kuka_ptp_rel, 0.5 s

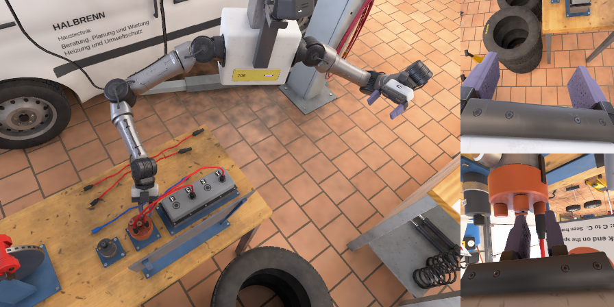R joints 46 67 -58 92 49 -43 33, 602 -483 152, 68 -3 -73, 0 100 -4, 23. L joints 18 65 29 117 114 -91 140, 387 412 476, 45 -71 -55, -90 -36 -27, 94. Torso joints 358. Camera 1041 -337 1263, -52 16 -84, 12 99 11

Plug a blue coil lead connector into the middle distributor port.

R: PTP_REL {A1 4.29, A2 1.92, A3 -3.70, A4 -0.63, A5 5.76, A6 -6.49, A7 -21.62}
L: PTP_REL {A1 -0.09, A2 -0.05, A3 0.12, A4 0.07, A5 0.00, A6 -0.06, A7 0.06}
